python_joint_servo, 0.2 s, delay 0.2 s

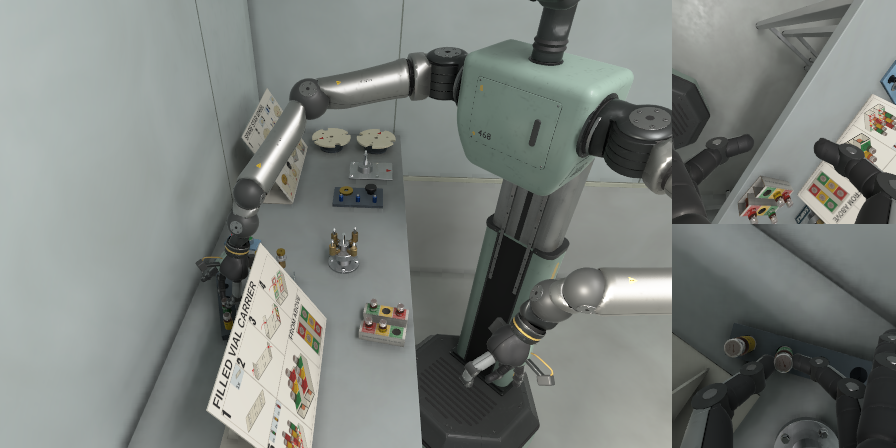R joints 85 35 -122 61 -40 0 -143, 715 -353 918, 35 -2 -94, -7 -100 0, 13, tips 0 -16 144, 23 94 137, 0 14 145, -23 93 137. L joints 73 70 -102 131 -44 -35 -59, 452 236 984, 43 -18 -88, 87 -18 46, 54, tips 0 37 133, 23 -102 129, 0 -35 134, -23 -103 129. Torso joints 880. Base. Camera 1001 470 1808, -49 -61 -62, -77 63 -1
right.servo_j([1.492, 0.610, -2.136, 1.073, -0.699, 0.002, -2.494])
right.gripper.move(0.013)
right.move_thumb(0.000, -0.016, 0.144)
right.move_index(0.023, 0.094, 0.137)
right.move_middle(0.000, 0.014, 0.145)
right.move_ring(-0.023, 0.093, 0.137)
left.servo_j([1.278, 1.219, -1.773, 2.279, -0.770, -0.619, -1.032])
left.gripper.move(0.054)
left.move_thumb(0.000, 0.037, 0.133)
left.move_index(0.023, -0.102, 0.129)
left.move_middle(0.000, -0.035, 0.134)
left.move_ring(-0.023, -0.103, 0.129)
torso.move(0.880)
base.move(0.000, 0.000, 0.000)

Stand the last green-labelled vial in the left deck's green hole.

right.servo_j([1.611, 0.691, -2.122, 1.223, -0.792, -0.022, -2.474])
right.gripper.move(0.000)
right.move_thumb(0.000, -0.005, 0.140)
right.move_index(0.023, 0.089, 0.140)
right.move_middle(0.000, -0.003, 0.138)
right.move_ring(-0.023, 0.090, 0.139)
left.servo_j([1.277, 1.220, -1.773, 2.280, -0.770, -0.620, -1.032])
left.gripper.move(0.055)
left.move_ring(-0.023, -0.102, 0.129)
